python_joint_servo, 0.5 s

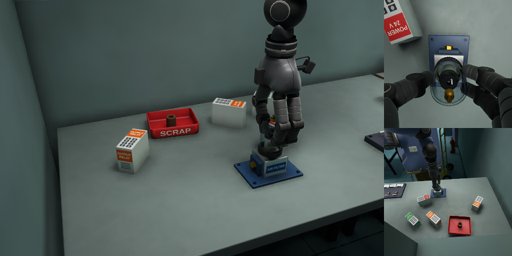R joints 127 14 -111 130 -58 21 44, 503 45 104, 0 0 -100, -94 33 0, 40, tips 0 -32 176, 15 30 178, -15 31 177. Torso joints 575. Camera 85 582 482, 70 -53 -48, -61 -79 -1
arm.servo_j([2.223, 0.251, -1.944, 2.275, -1.021, 0.361, 0.772])
arm.gripper.move(0.040)
arm.move_thumb(0.000, -0.032, 0.176)
arm.move_index(0.015, 0.030, 0.178)
arm.move_middle(-0.015, 0.031, 0.177)
torso.move(0.575)

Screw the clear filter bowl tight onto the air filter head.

arm.servo_j([2.187, 0.265, -1.907, 2.275, -1.065, 0.357, 1.743])
arm.gripper.move(0.025)
arm.move_thumb(0.000, -0.019, 0.172)
arm.move_index(0.015, 0.020, 0.175)
arm.move_middle(-0.015, 0.021, 0.175)
